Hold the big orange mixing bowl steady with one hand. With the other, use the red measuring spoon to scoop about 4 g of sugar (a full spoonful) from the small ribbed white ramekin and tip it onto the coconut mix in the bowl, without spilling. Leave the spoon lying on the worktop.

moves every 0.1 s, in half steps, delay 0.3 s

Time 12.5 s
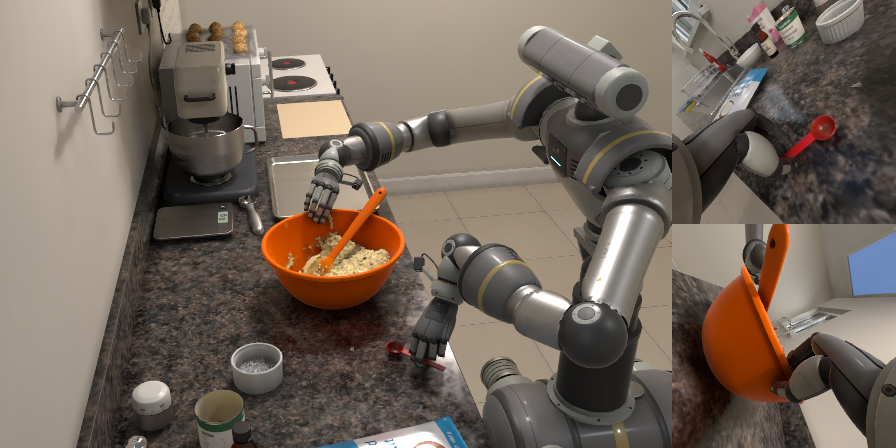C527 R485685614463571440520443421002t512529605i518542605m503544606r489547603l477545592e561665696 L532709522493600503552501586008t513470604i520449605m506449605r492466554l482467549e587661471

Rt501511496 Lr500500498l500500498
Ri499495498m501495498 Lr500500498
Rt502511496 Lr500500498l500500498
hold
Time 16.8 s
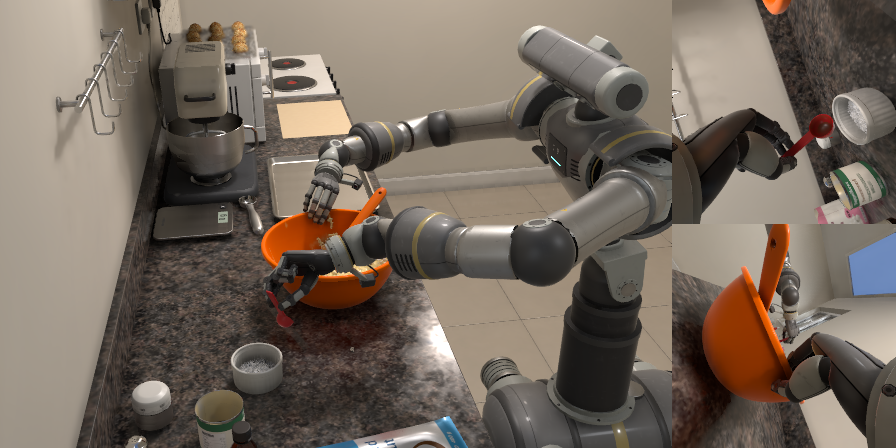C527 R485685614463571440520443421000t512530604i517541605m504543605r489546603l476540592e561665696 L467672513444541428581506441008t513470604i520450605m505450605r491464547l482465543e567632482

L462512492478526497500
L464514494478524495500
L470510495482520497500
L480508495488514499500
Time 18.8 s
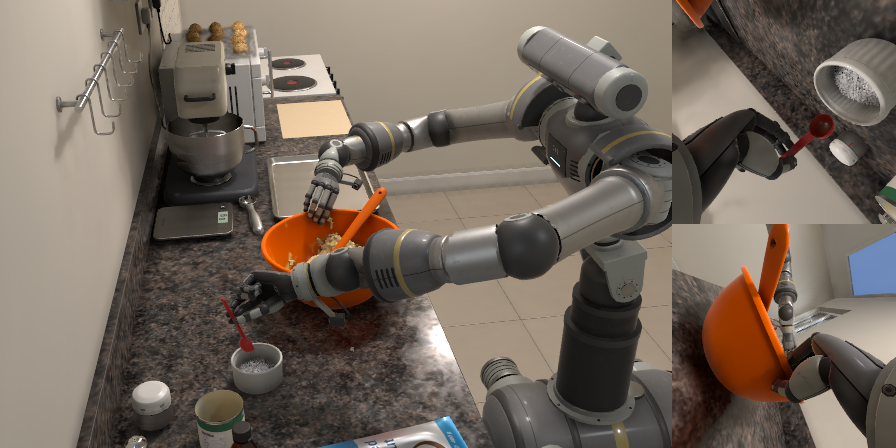C527 R485685614463571440520443421000t513530604i518541605m503543606r489546603l477540592e561665697 L452677511424523440557481420008t513470604i520450605m505450605r491464547l482465543e563632486

hold
hold
hold
hold
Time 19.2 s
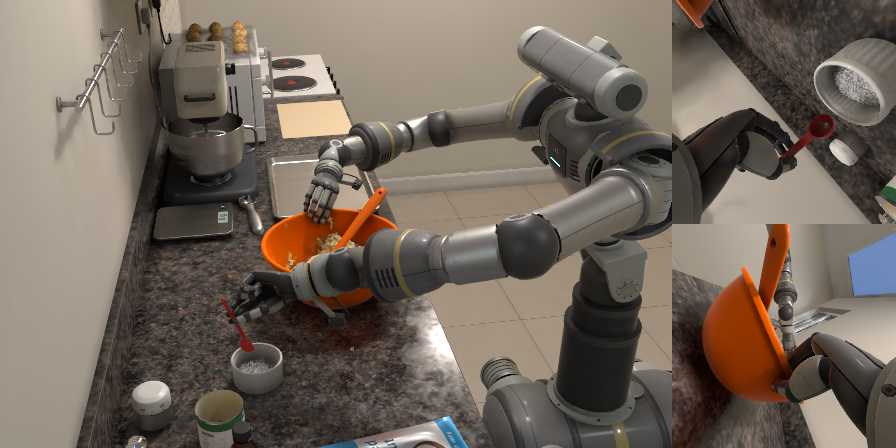C527 R485685614463571440520443421000t513530604i518541605m503543606r489546603l477540592e561665697 L452677511424523440557481420008t513470604i520450605m505450605r491464547l482465543e563632486

hold
hold
hold
hold
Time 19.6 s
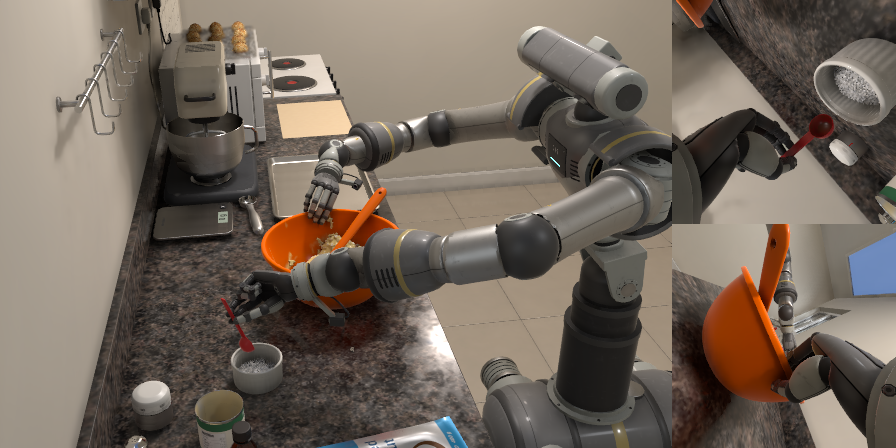C527 R485685614463571440520443421000t513530604i518541605m503543606r489546603l477540592e561665697 L452677511424523440557481420008t513470604i520450605m505450605r491464547l482465543e563632486

hold
hold
hold
hold
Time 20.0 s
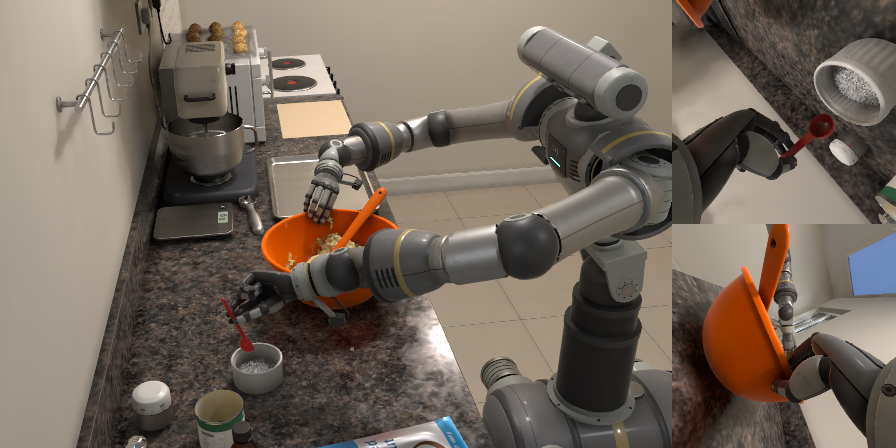C527 R485685614463571440520443421000t513530604i518541605m503543606r489546603l477540592e561665697 L452677511424523440557481420008t513470604i520450605m505450605r491464547l482465543e563632486

hold
hold
hold
hold
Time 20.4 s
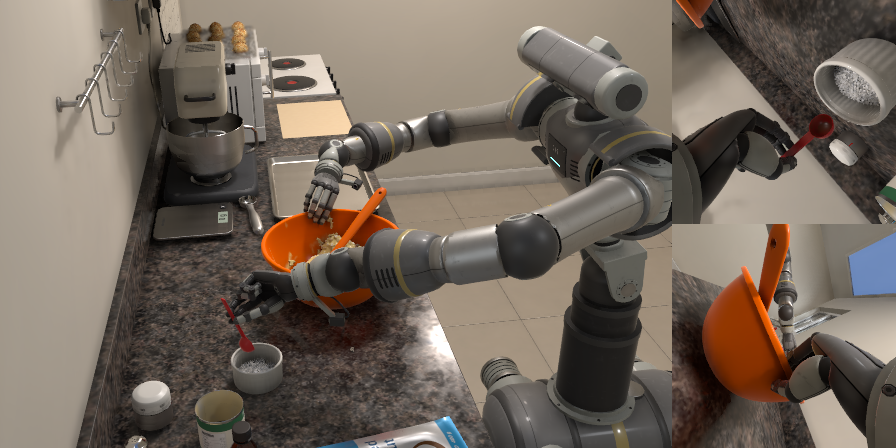C527 R485685614463571440520443421000t513530604i518541605m503543606r489546603l477540592e561665697 L452677511424523440557481420008t513470604i520450605m505450605r491464547l482465543e563632486

hold
hold
Rt502510497m500496498l501499500
hold
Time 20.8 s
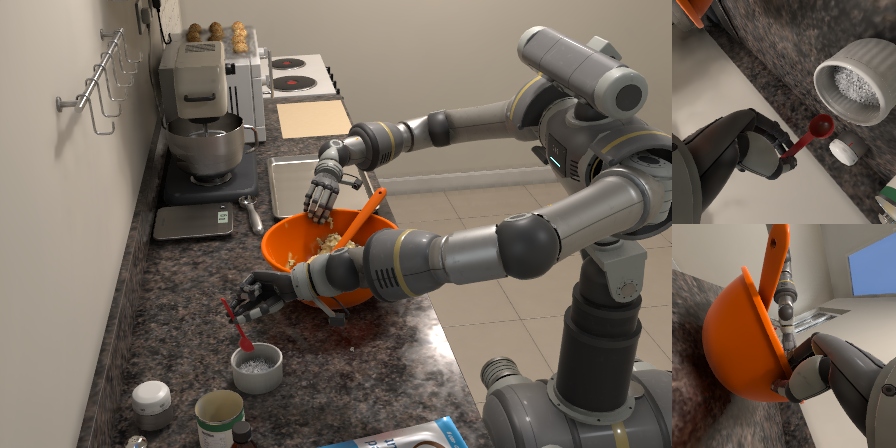C527 R485685614463571440520443421000t513530604i518541605m503543606r489546603l477540592e561665697 L452677511424523440557481420008t513470604i520450605m505450605r491464547l482465543e563632486

hold
hold
hold
hold
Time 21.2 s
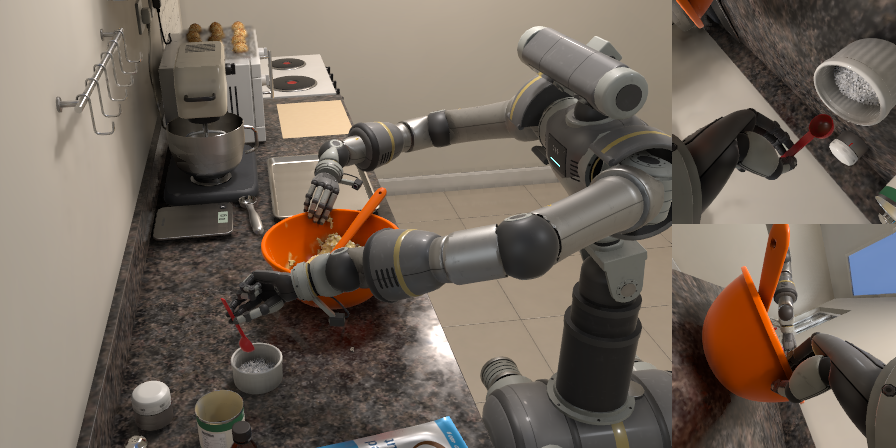C527 R485685614463571440520443421000t513530604i518541605m503543606r489546603l477540592e561665697 L452677511424523440557481420008t513470604i520450605m505450605r491464547l482465543e563632486

hold
hold
hold
hold
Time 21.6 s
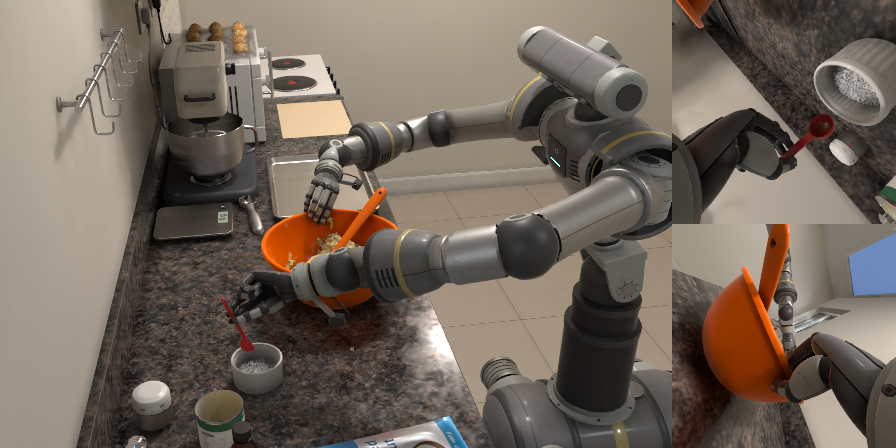C527 R485685614463571440520443421000t513530604i518541605m503543606r489546603l477540592e561665697 L452677511424523440557481420008t513470604i520450605m505450605r491464547l482465543e563632486

hold
hold
hold
hold
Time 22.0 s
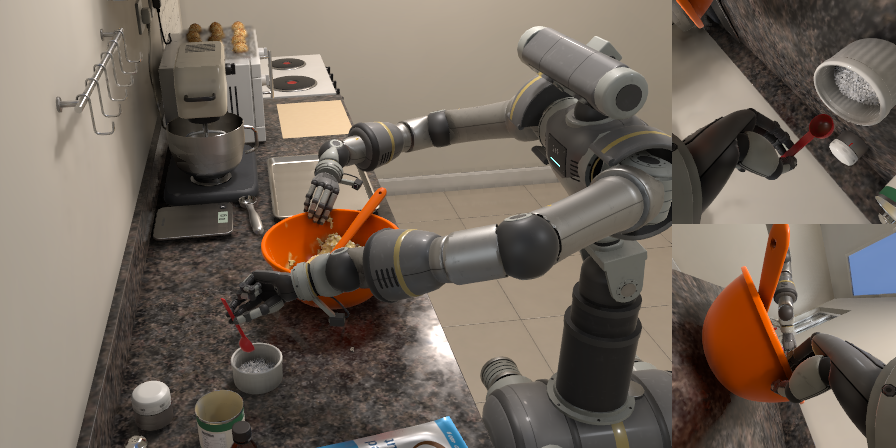C527 R485685614463571440520443421000t513530604i518541605m503543606r489546603l477540592e561665697 L452677511424523440557481420008t513470604i520450605m505450605r491464547l482465543e563632486

hold
hold
hold
hold
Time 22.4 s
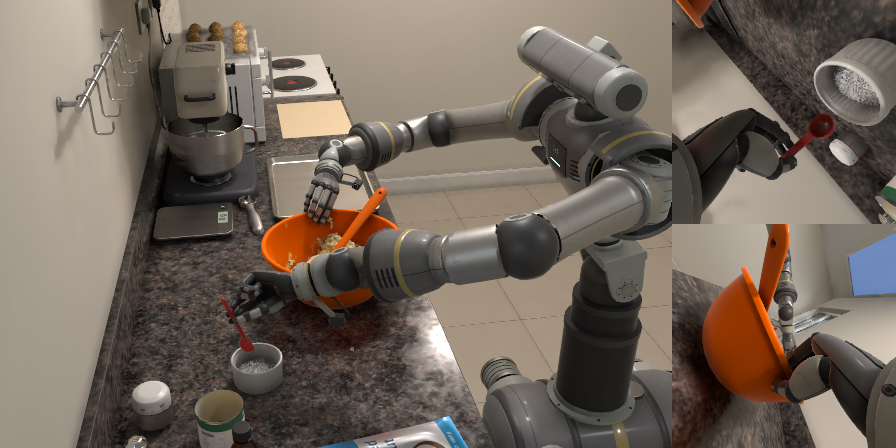C527 R485685614463571440520443421000t513530604i518541605m503543606r489546603l477540592e561665697 L452677511424523440557481420008t513470604i520450605m505450605r491464547l482465543e563632486

hold
hold
Lm500506497
hold
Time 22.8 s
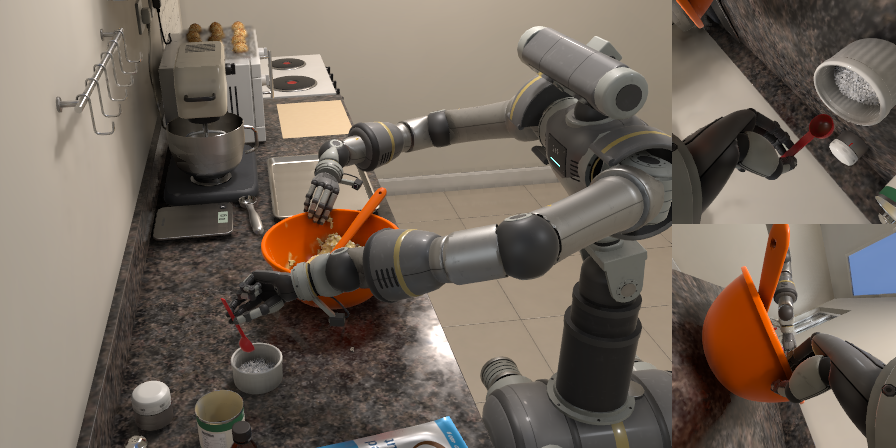C527 R485685614463571440520443421000t513530604i518541605m503543606r489546603l477540592e561665697 L452677511424523440557481420008t513470604i520450605m505450605r491464547l482465543e563632486

hold
hold
hold
hold
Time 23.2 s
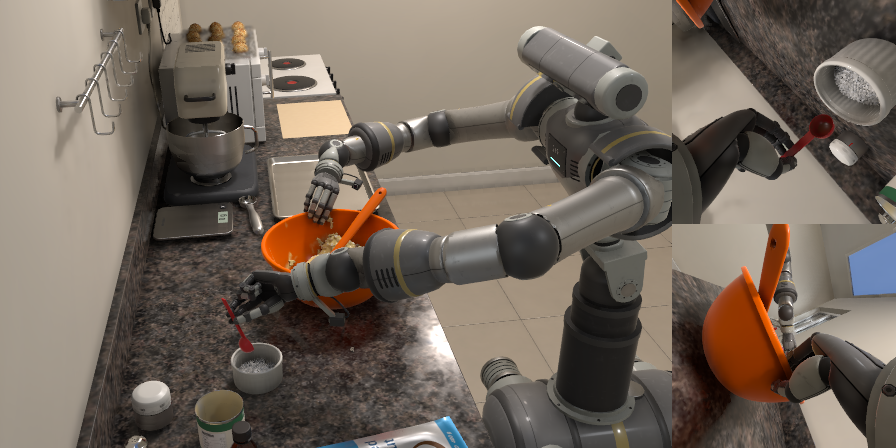C527 R485685614463571440520443421000t513530604i518541605m503543606r489546603l477540592e561665697 L452677511424523440557481420008t513470604i520450605m505450604r491464547l482465543e563632486

hold
hold
hold
hold
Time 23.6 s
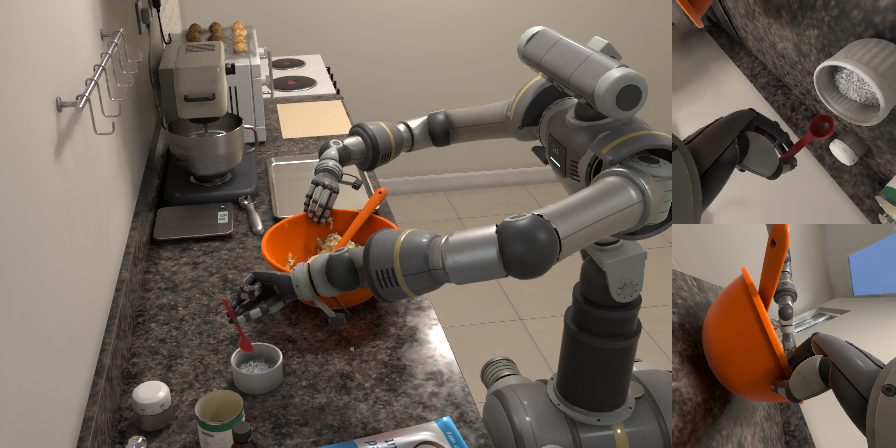C527 R485685614463571440520443421000t513530604i518541605m503543606r489546603l477540592e561665697 L452677511424523440557481420008t513470604i520450605m506450604r491464547l482465543e563632486

hold
hold
hold
hold
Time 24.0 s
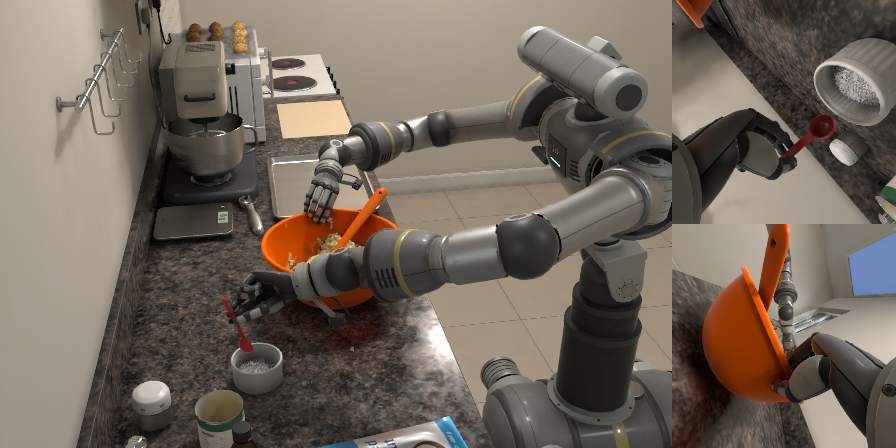C527 R485685614463571440520443421000t513530604i518541605m503543606r489546603l477540592e561665697 L452677511424523440557481420008t513470604i520450605m506450604r491464547l482465543e563632486

hold
hold
hold
hold
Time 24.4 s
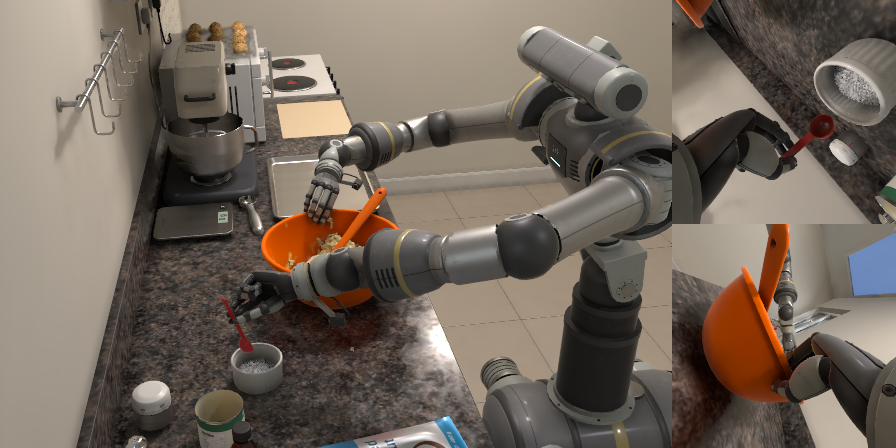C527 R485685614463571440520443421000t513530604i518541605m503543606r489546603l477540592e561665697 L452677511424523440557481420008t513470604i520450605m506450604r491464547l482465543e563632486

hold
hold
hold
hold
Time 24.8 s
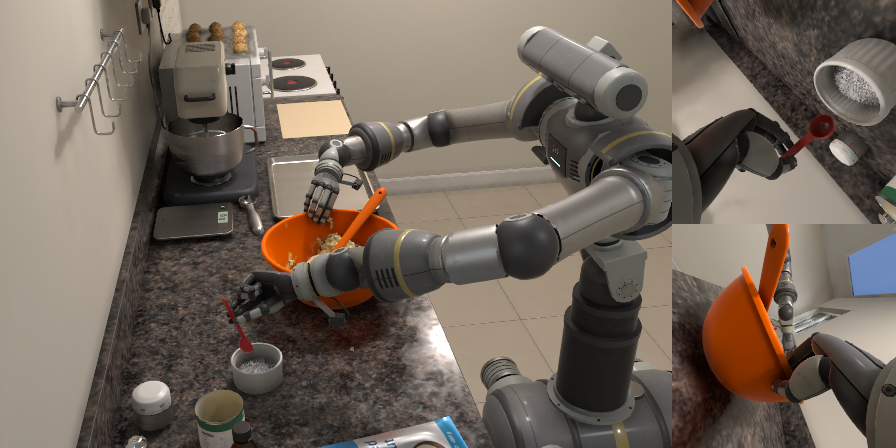C527 R485685614463571440520443421000t513530604i518541605m503543606r489546603l477540592e561665697 L452677511424523440557481420008t513470604i520450605m506450604r491464547l482465543e563632486

hold
Rt503510497r501496498l500499500
hold
hold
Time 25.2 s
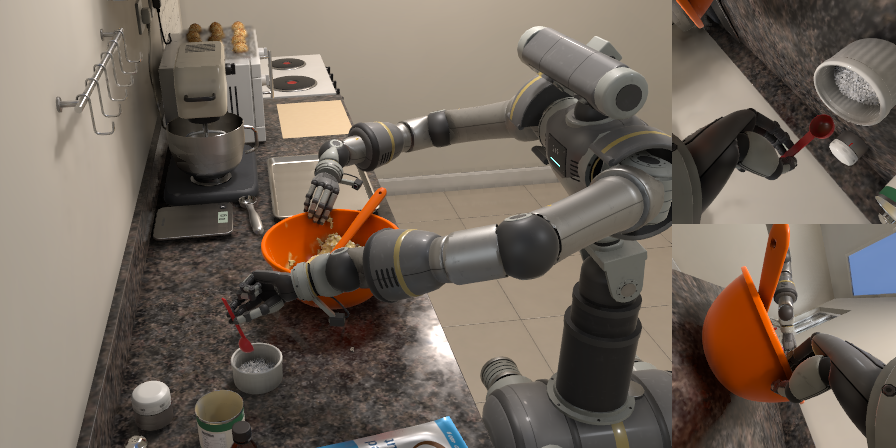C527 R485685614463571440520443421000t513530604i518541605m503543606r489546603l477540592e561665697 L452677511424523440557481420008t513470604i520450605m506450604r491464547l482465543e563632486

hold
hold
hold
hold
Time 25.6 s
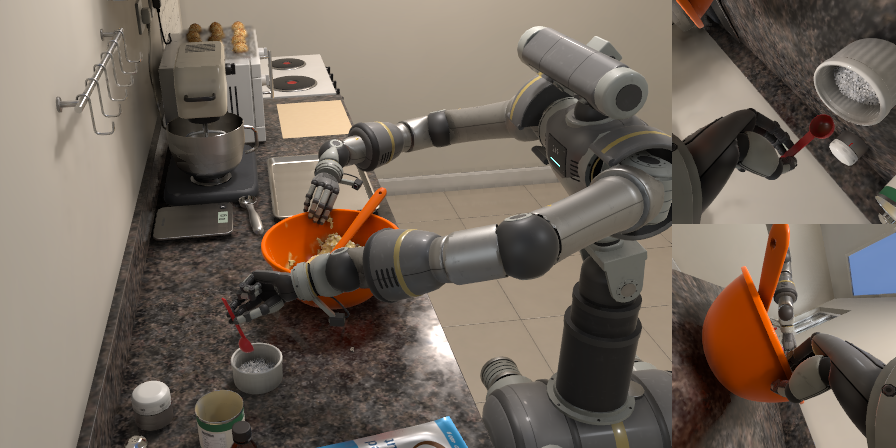C527 R485685614463571440520443421000t513530604i518541605m503543606r490546602l477539592e561665697 L452677511424523440557481420008t513470604i520450605m506450604r491464547l482465543e563632486

hold
Le502512498
Le506530492
Le510542490
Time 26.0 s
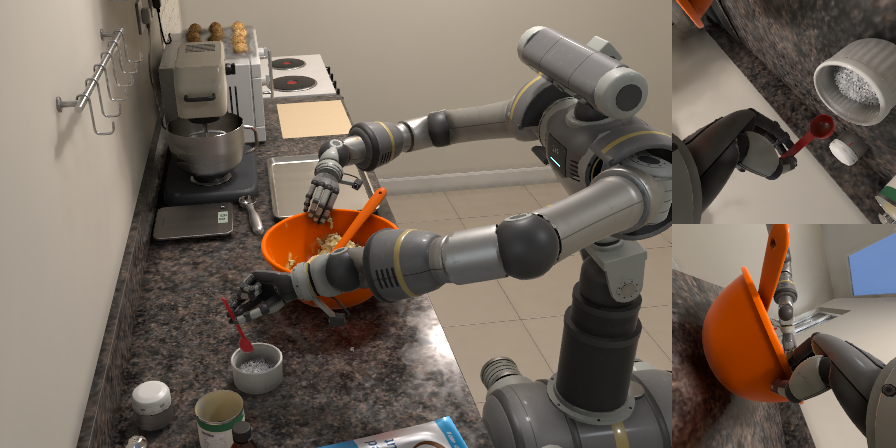C527 R485685614463571440520443421000t513530604i518541605m503543606r490546602l477539592e561665697 L452677511424523440557481420008t513470604i520450605m506450604r491464547l482465543e563632486

Ri499496499m501495498r500497499 L498502500e510546492
Le510546494
Le510548496
Le510548498
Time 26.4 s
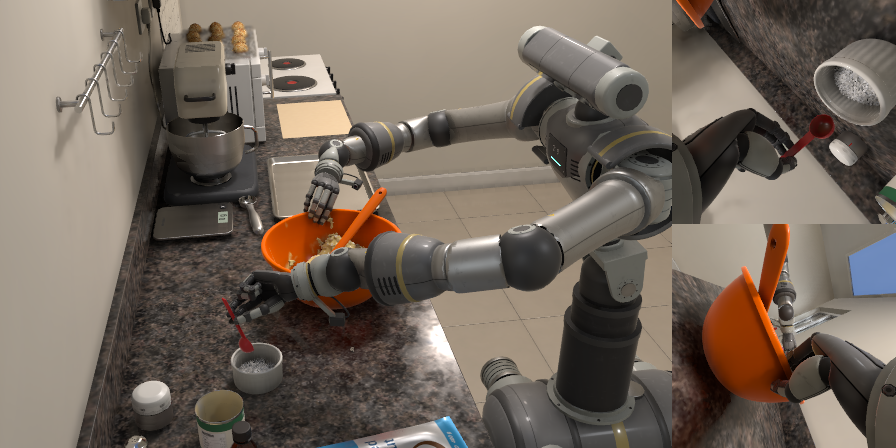C527 R485685614463571440520443421000t513529604i518541605m503543606r490546602l477539592e561665696 L452677511424523440557481420008t513470604i520450605m506450604r491464547l482465543e565640484

Le508548500
Le508548504
Le508548506
Le506548510
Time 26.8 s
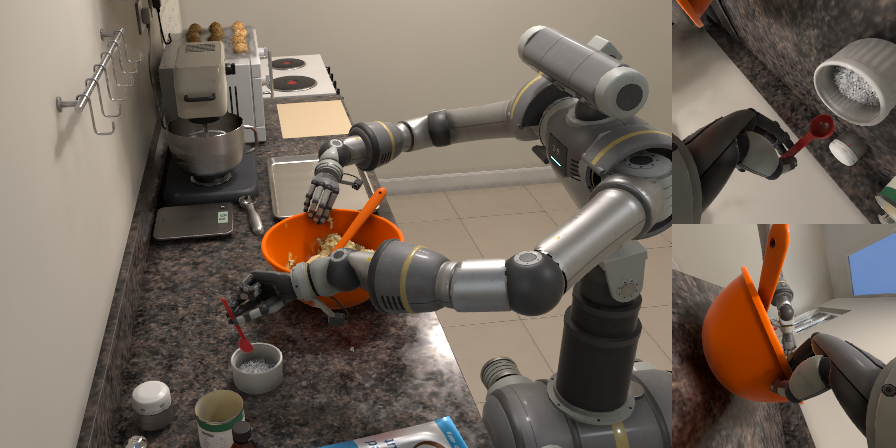C527 R485685614463571440520443420000t513529604i518541605m504542606r490546602l477539592e561665696 L452677511424523440557481420008t513470604i520450605m506450604r491464547l482465543e567650483

Le507548512
Le507548516
Le505550518
Lt502491497i499506498m499505498e505550522
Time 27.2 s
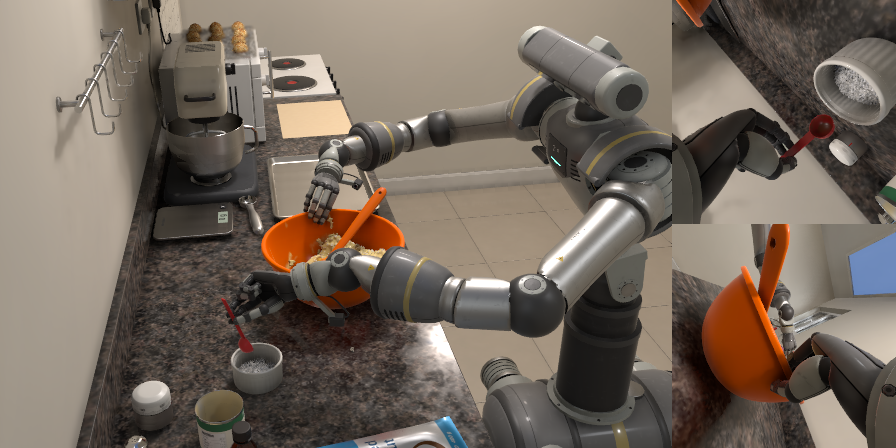C527 R485685614463571440520443420000t513529604i518541605m504542606r490546602l477539592e561665696 L452677511424524440557481420008t513470604i520450605m506450604r491464547l482465543e568661485

Le505546524
R500502500i499496498m500497498l501499499 L498508500498500502500
L496520498494500502500
L496534498492500502500
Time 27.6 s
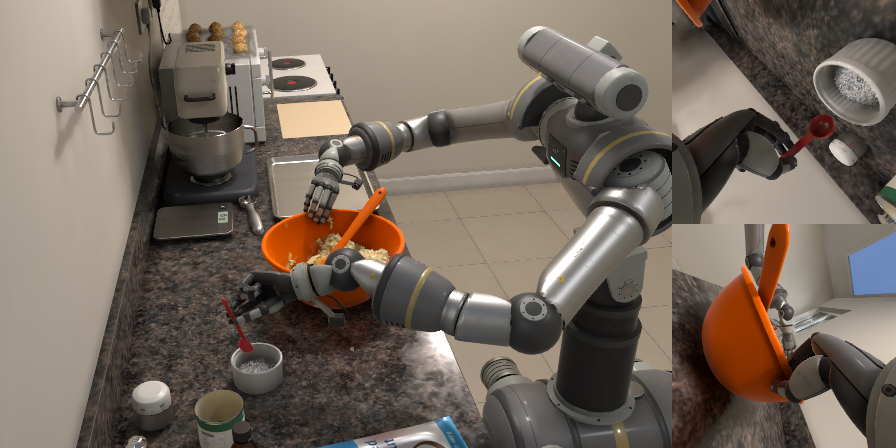C527 R485685614463571440520443420000t513529604i518541605m504542606r490546602l477539592e561665697 L452677511423523440557481420008t513470604i519450605m505450604r491464547l482465543e569671490

L498544502494500504500
L500542504494500506500
L502534504496500506500t500490497
L502526502498500504500
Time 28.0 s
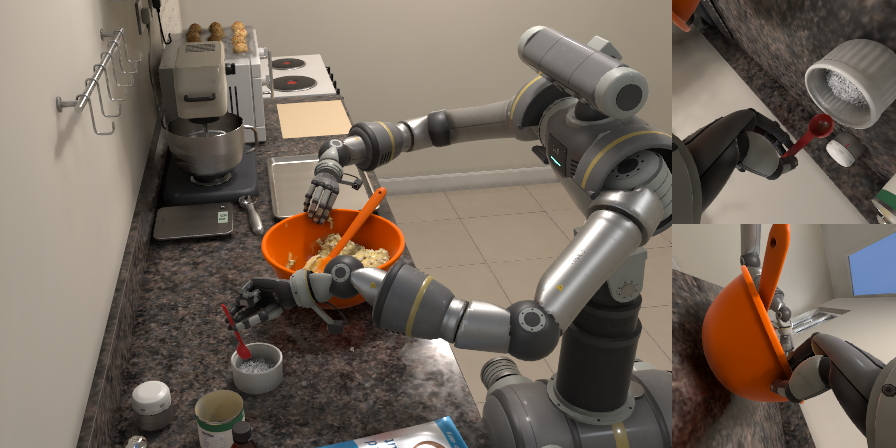C527 R485685614463571440520443421000t513529604i517541605m504543605r490546603l477539591e561665696 L451683511423520439557478421008t514470604i519450605m505450604r491464547l482465543e570675492

L502520502498500502500
L504516504500500500500
L508512508502500498500
L510506510504500496500
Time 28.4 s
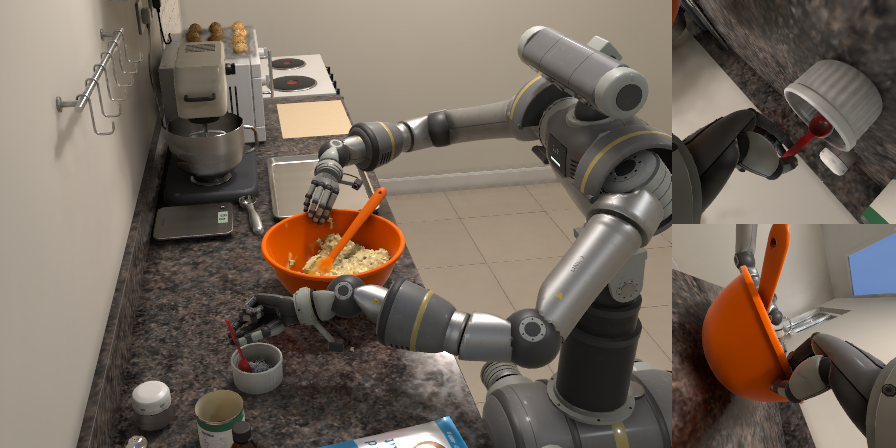C527 R485685614463571440520443421000t513529604i517541605m504543605r490546603l477539591e561665696 L452690511423516439558479421008t513471604i519450605m505450604r491464547l482465543e572680494

L510504510504500494500
L512502509504500494500
L512500509506500494500
L512502509506500494500
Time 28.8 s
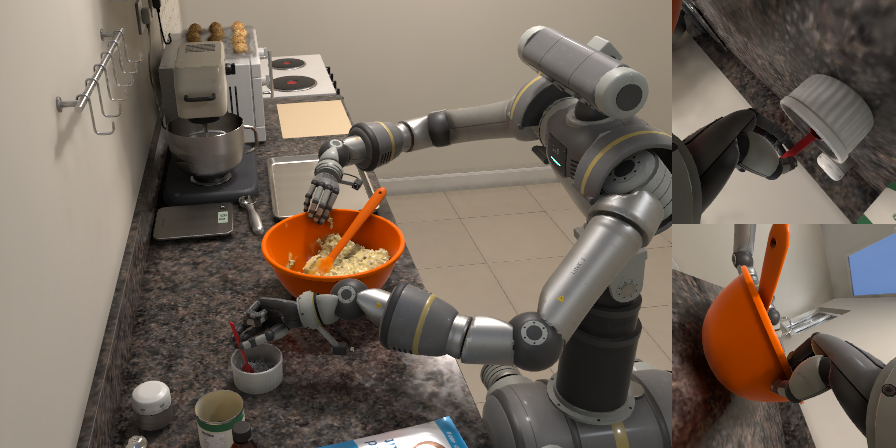C527 R485685614463571440520443421000t513529604i517541605m504543605r490546603l477539591e561665696 L454692513423519439557479421008t512471604i519450605m505450604r491464547l482465543e573681494

L510500510506500494500
L504502504511500485500
L498502500519500477500i500502500
L494504496521500473500
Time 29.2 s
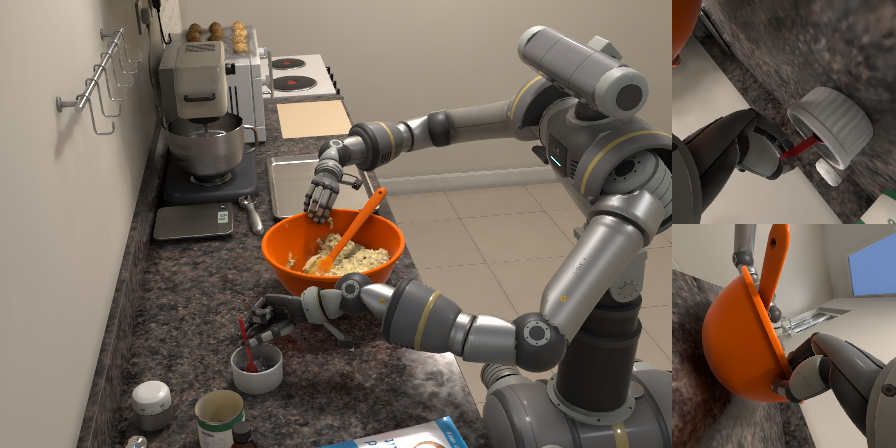C527 R485685614463571440520443421000t513529604i517541605m504543605r490546603l477539591e561665696 L457692515424525440556479420007t512470604i519452604m505450604r491464547l482465543e573680492

L492506492523500473500
L490506490523500473500
L490506490523502473500
L490506490523502473500
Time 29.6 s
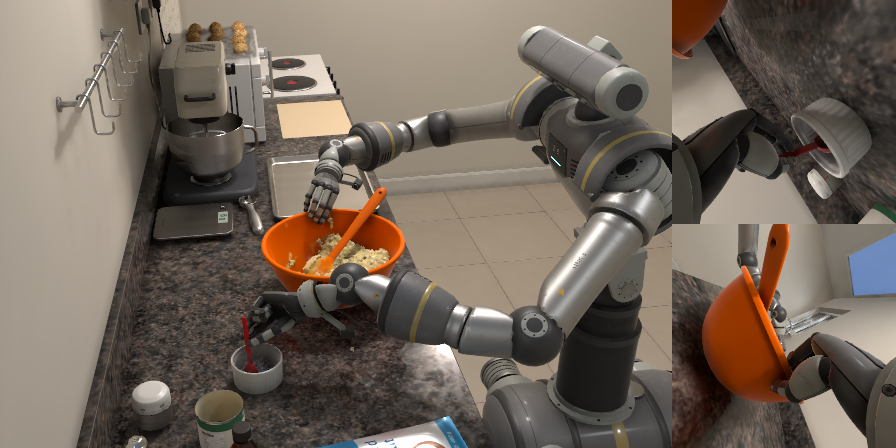C527 R485685614463571440520443421000t513529604i517541605m504543605r490546603l477539591e561665696 L456693515429544444553481417005t511469604i519454604m505449605r491464547l482465543e569673491

L490506490523500471500
L488504491523500471500
L488502491523500473500
L488498491521500475500t503493498i500501500m500508497
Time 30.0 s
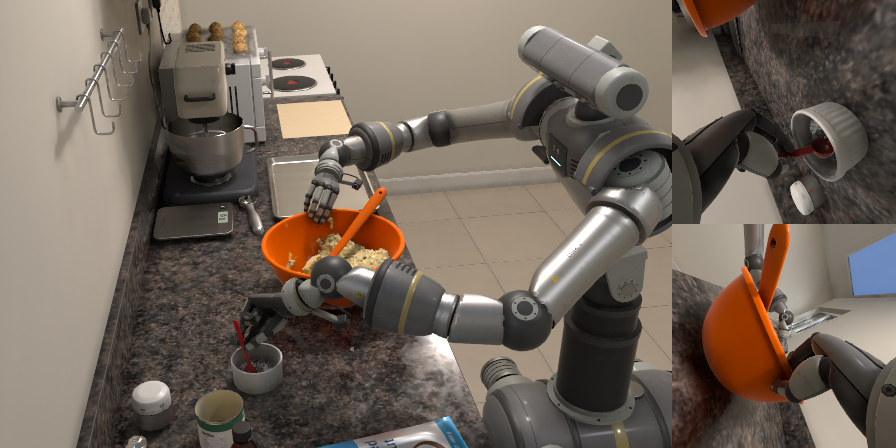C527 R485685614463571440520443421000t513529604i517541605m504543605r490546603l477539591e561665696 L454694513442568456549485414005t511469603i519454604m505448605r491464547l482465543e564667494

L488492491519500477500
L488480493
L490468492
L492468492498500502500t500491498i499503499
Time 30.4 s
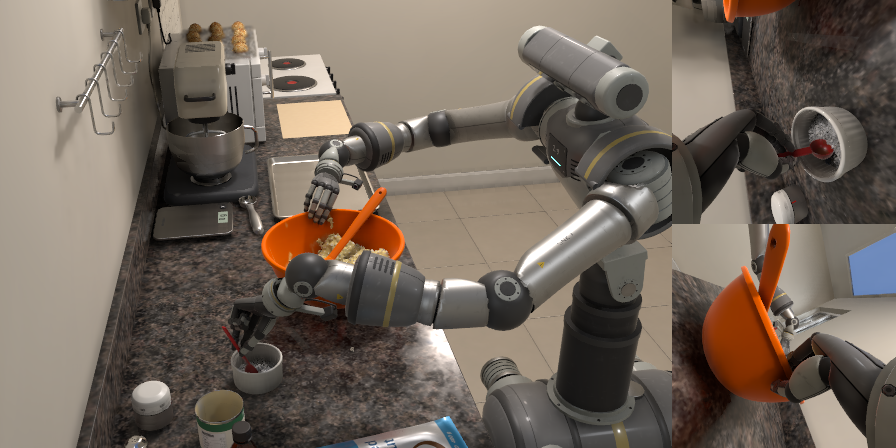C527 R485685614463571440520443421000t513529604i517541605m504543605r490546602l477539591e561665696 L452694512455583466546489412005t512469604i519454604m505449605r491464547l482465543e556660500

L494476494496500504500
L496490498496498504500
L498496498t498491497i500502499m500507497
Lt497495498i501500500m500506498
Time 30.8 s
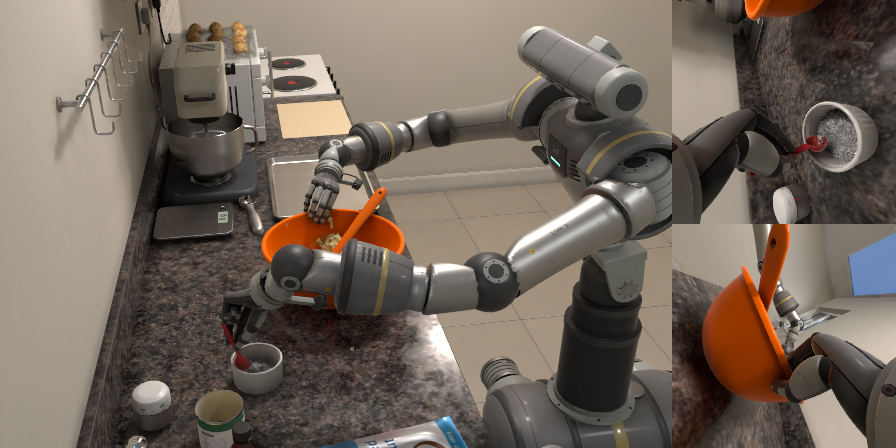C527 R485685614463571440520443421000t513529604i517541605m504543605r490546603l477539591e561665696 L451688510457585468546490412003t514469604i519455604m505450605r491464547l482465543e554656502

hold
Rt501510497i500497499m500496498 Li500499500
Lt498494498
hold
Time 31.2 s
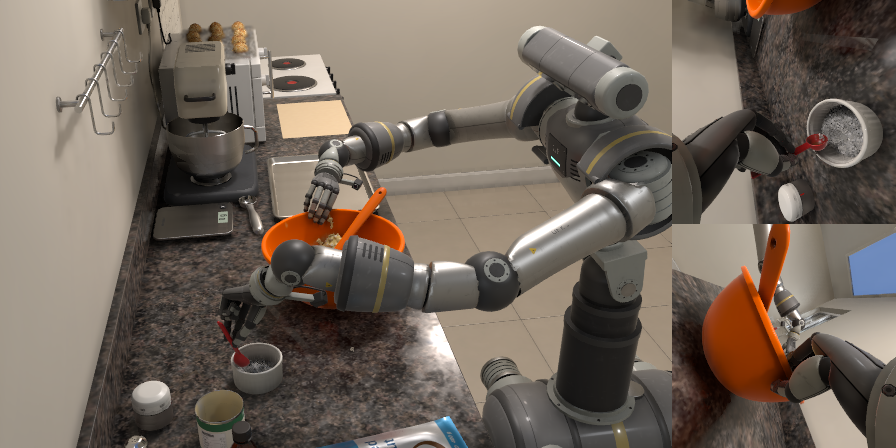C527 R485685614463571440520443421000t513529604i517541605m504543605r490546603l477539591e561665696 L450687510456584467547489412004t514469604i519455604m505450605r491464547l482465543e555656501

hold
hold
Lt498493498i500501500
hold
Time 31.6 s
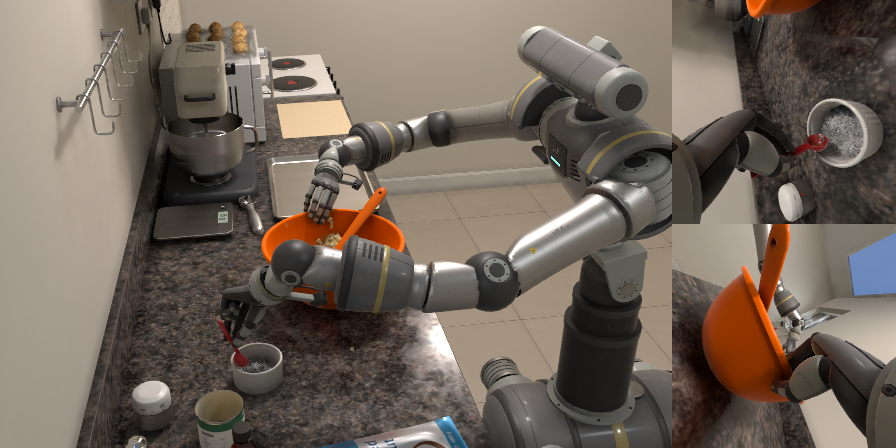C527 R485685614463571440520443421000t513529604i518541605m504543605r490546603l477539591e561665696 L450687510456584467547489412004t513469604i519454604m505450605r491464547l482465543e555656501

hold
Lt499492497i500501500m500507497
hold
hold
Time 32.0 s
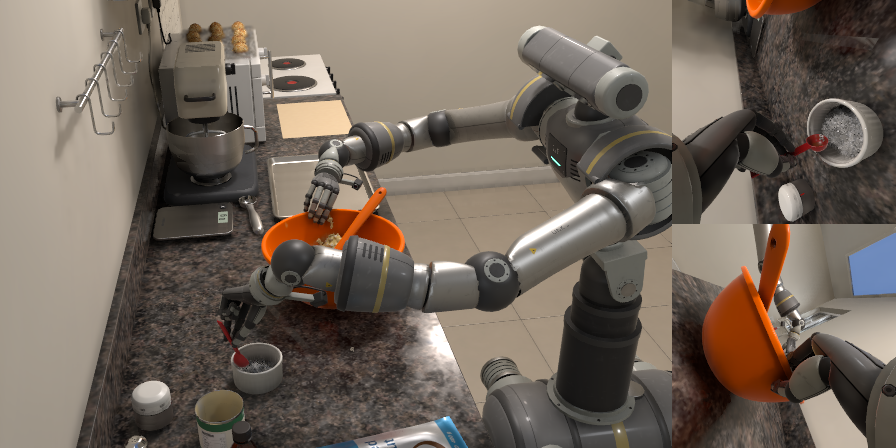C527 R485685614463571440520443421000t513529604i518541605m504543605r490546603l477539591e561665696 L450687510456584467547489412004t513469604i519455604m505450605r491464547l482465543e555656501

hold
hold
hold
Lt498491497i499502499
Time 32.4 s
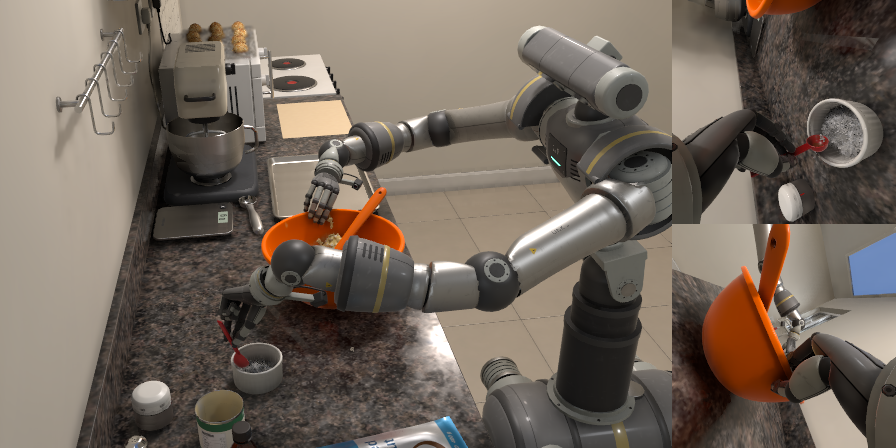C527 R485685614463571440520443421000t513529604i518541605m504543605r490546603l477539591e561665696 L450687510456584467547489412004t513469604i519455604m505450605r491464547l482465543e555656501

Lm500508496
hold
Li500501500
hold
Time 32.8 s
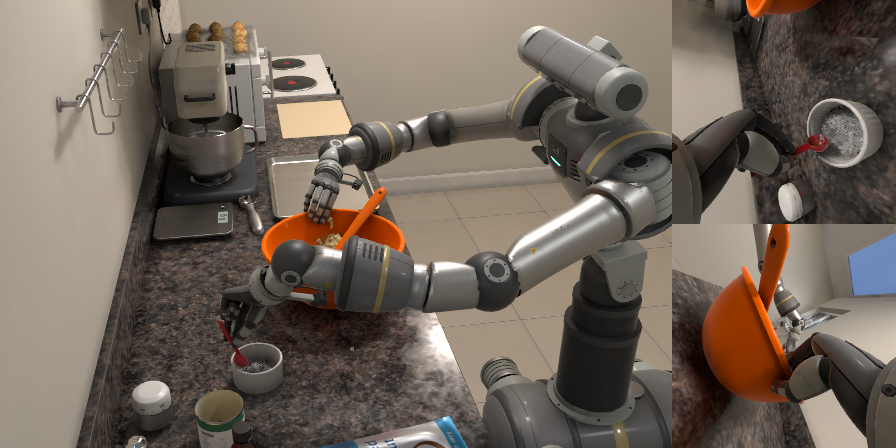C527 R485685614463571440520443421000t513529604i518541605m504543605r490546603l477539591e561665696 L450687510456584467547489412003t513469604i519456604m505450605r491464547l482465543e555656501

hold
L500496500
L502490500
L506474500
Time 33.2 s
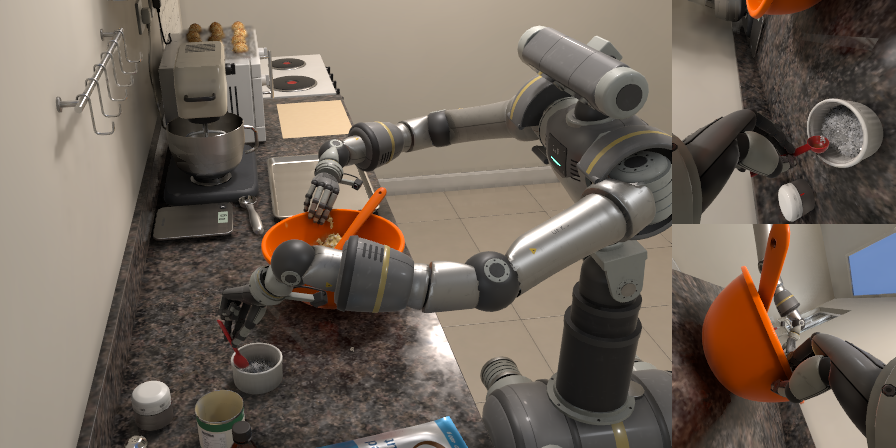C527 R485685614463571440520443421000t513529604i518541605m504543605r490546603l477539591e561665696 L450687510456584467547489412003t513469604i519456604m505450605r491464547l482465543e555656501

Rt503510497i499496498 L512462501504500496500
L526466505513500487500
L538478506521500479500
L544492506525498477500
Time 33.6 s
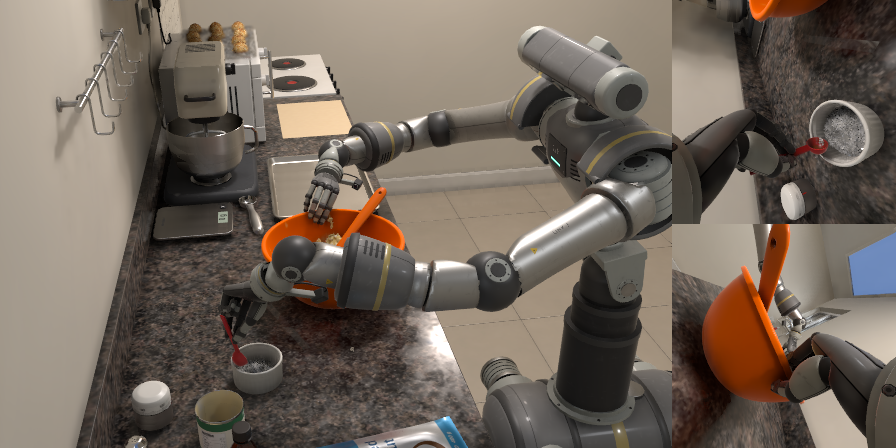C527 R485685614463571440520443421000t513529604i518541605m504543605r490546603l477539591e561665696 L451683510457584467547490412003t513469604i519456604m505450605r491464547l482465543e555655500

L544498506527498477500
L542506508527498475500
L542506508525498475500
L542506506525498475500
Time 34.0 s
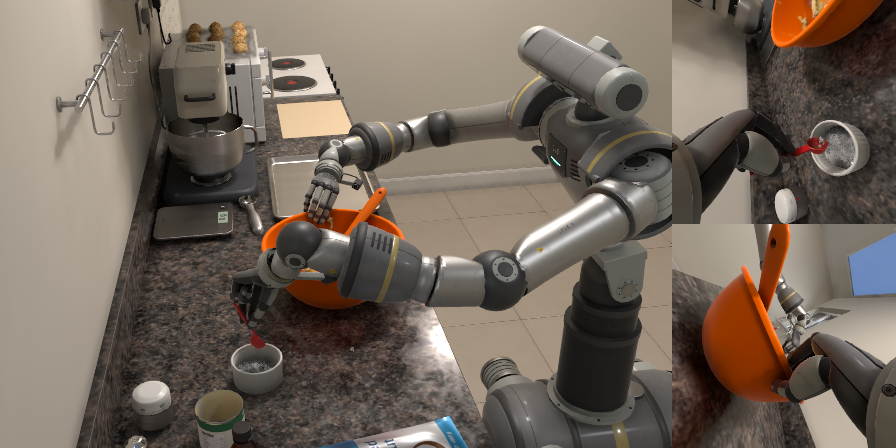C527 R485685614463571440520443421000t513529604i517541605m504543605r490546603l477539591e561665696 L460679512470593481546497411003t513469604i519456604m505450605r491464547l482465543e557655496

L542506506525498475500
L542508508525498475500
L542510508527498475500
L542514508527498475500
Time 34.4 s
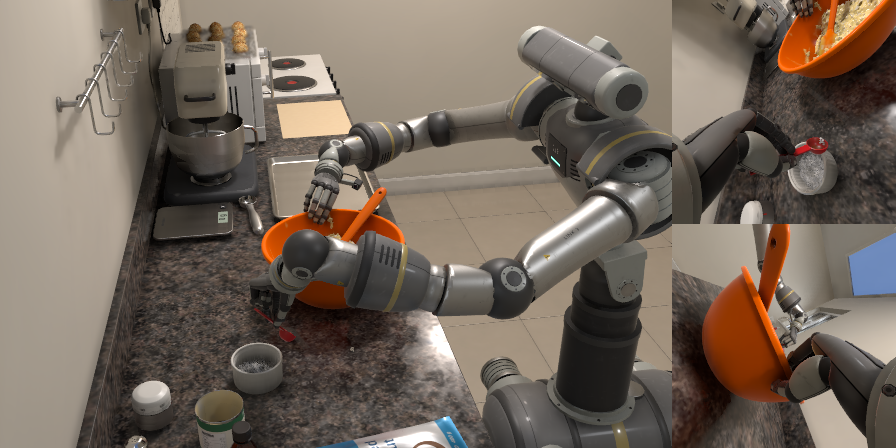C527 R485685614463571440520443421000t513529604i517541605m504543605r490546603l477539591e561665696 L472681514491600502548506413003t513469604i519456604m505450605r491464547l482465543e559657494

L544518508525498475500
L547522510525498477500
L547526512527498477500
L547532512527496475500
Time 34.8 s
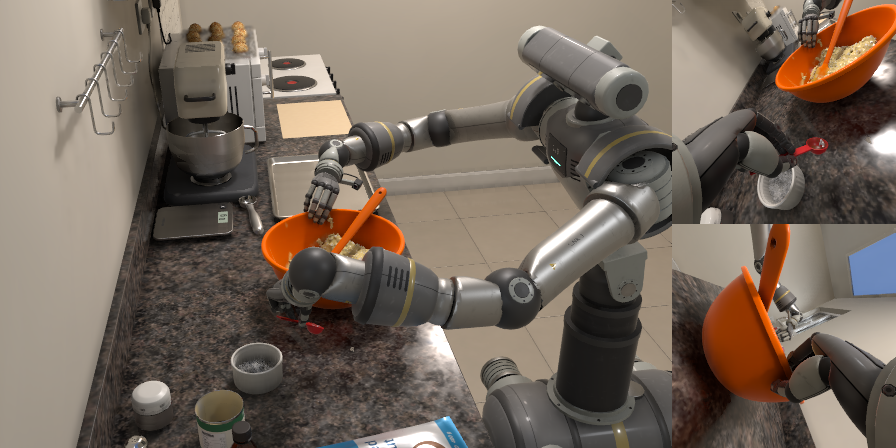C527 R485685614463571440520443421000t513529604i517541605m504543605r490546603l477539591e561665696 L482684517510597521551513415003t513469604i519456604m505450605r491464547l482465543e563661492

L547536512525498475500
L549538512525498475500
L547540514525498477500e534536490
L545550512525498477500
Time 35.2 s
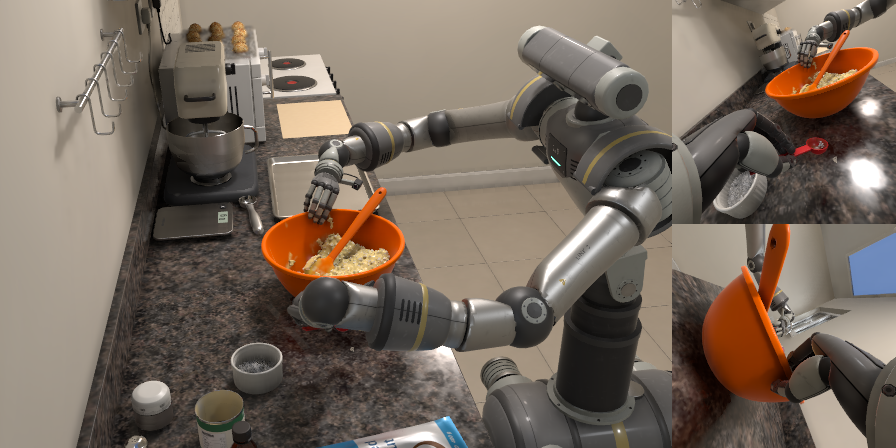C527 R485685614463571440520443421000t513529604i517541605m504543605r490546603l477539591e561665696 L492689519524590537556519419003t513469604i519456604m505450605r491464547l482465543e568670490

L541556510521498479500
L524552509513500487500
L510544504506500496500
L502534502
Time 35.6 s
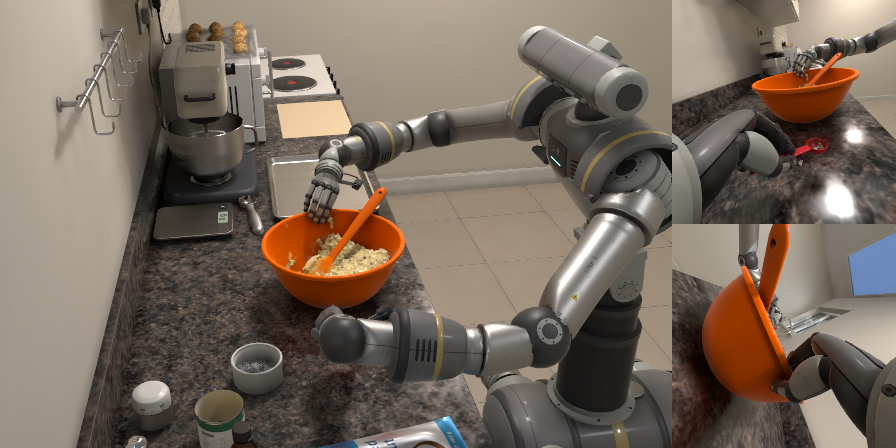C527 R485685614463571440520443421000t513529604i517541605m504543605r490546603l477539591e561665696 L503700523539574554561523424003t513469604i519457604m505450605r491464547l482465543e575678489

L500524500
L498514500
L500510500
L500504500
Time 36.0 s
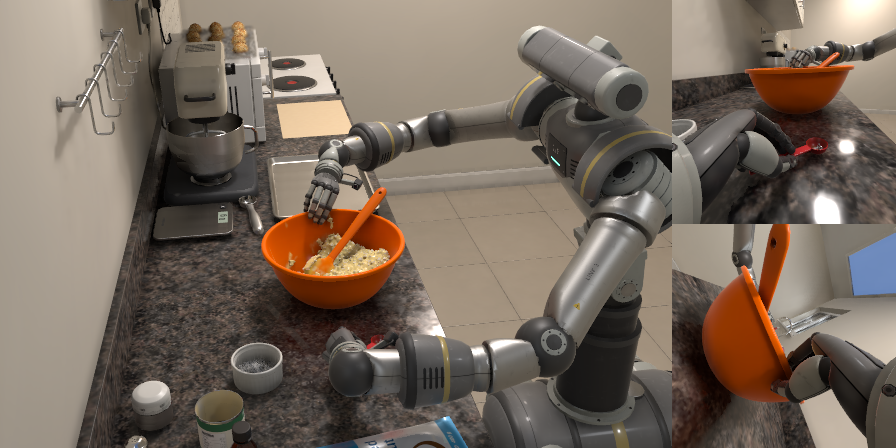C527 R485685614463571440520443421000t513529604i517541605m504543605r490546602l477539591e561665696 L505707524541572556562524425003t513469604i519457604m505450605r491464547l482465543e576681490

Rt502510497i500497499
Lt499492498m500507498
Lt499493498i500499500m500506498
Lt499492497m499507497
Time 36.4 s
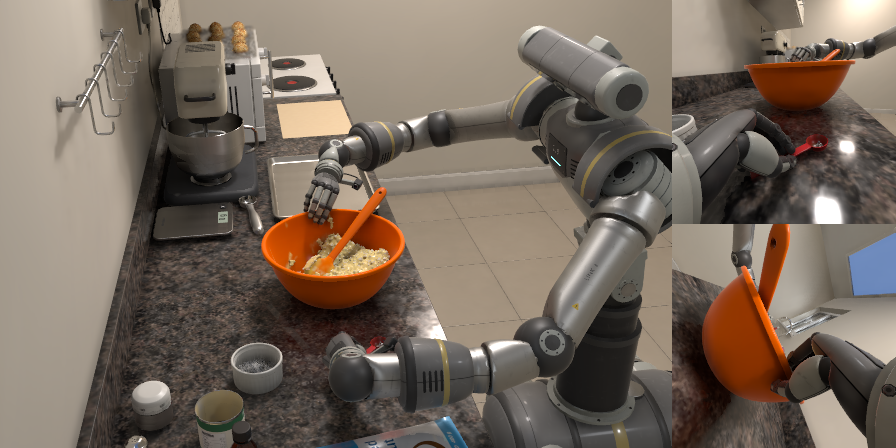C527 R485685614463571440520443421000t513529604i517541605m504543605r490546603l477539591e561665696 L505708523541572556562524425003t513469604i519456604m505450605r491464547l482465543e576681491

Lt499490497i500501500
Lt499494498i500499500m499506497
hold
hold
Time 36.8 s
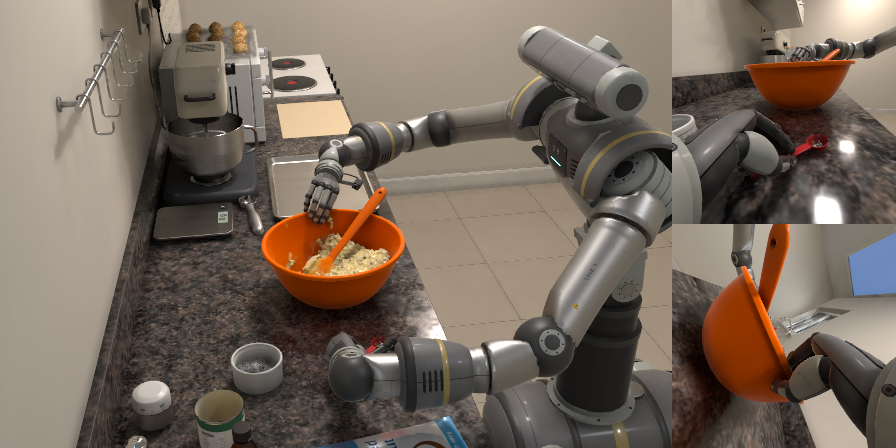C527 R485685614463571440520443421000t513529604i517541605m504543605r490546603l477539591e561665696 L505708523541572556562524425003t513469604i519456604m505450605r491464547l482465543e576681491

hold
hold
hold
hold
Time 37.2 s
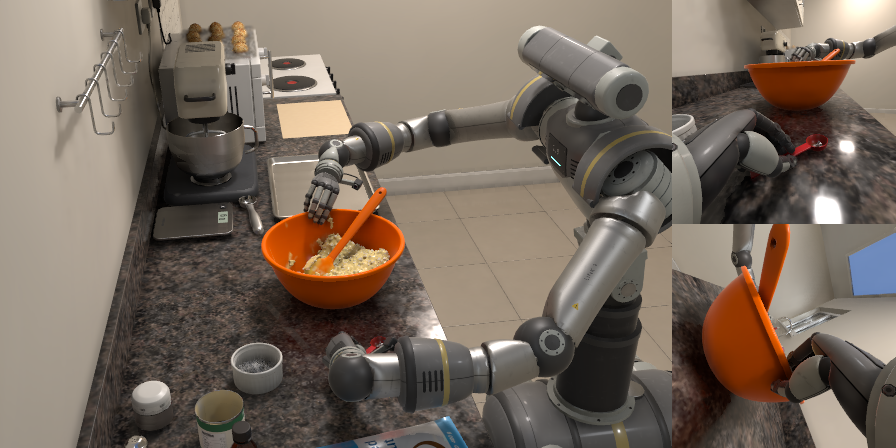C527 R485685614463571440520443421000t513529604i517541605m504543605r490546603l477539591e561665696 L505709523541572556562524425004t513469604i519455603m505450605r491464547l482465543e576681491

hold
Rl499500500
hold
Lt499493498i500501500
